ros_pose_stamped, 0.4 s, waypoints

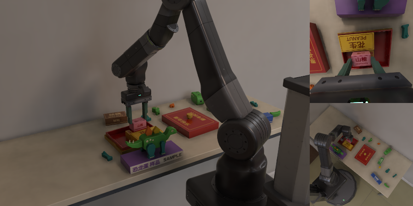R 503 153 934, -1 0 -100, -13 99 0, 57. Base. Camera -535 548 1457, 84 -38 -38, -42 -91 -2
pose: {position: {x: 0.5033, y: 0.1529, z: 0.9342}, orientation: {x: 0.066, y: -0.998, z: 0.000, w: 0.003}}
gripper: {position: 0.0567}
base: {forward: 0.0000, left: 0.0000, turn_left: 0.000}

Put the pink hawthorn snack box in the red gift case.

pose: {position: {x: 0.5036, y: 0.1527, z: 0.9094}, orientation: {x: 0.066, y: -0.998, z: -0.001, w: 0.004}}
gripper: {position: 0.0509}
base: {forward: 0.0000, left: 0.0001, turn_left: 0.000}
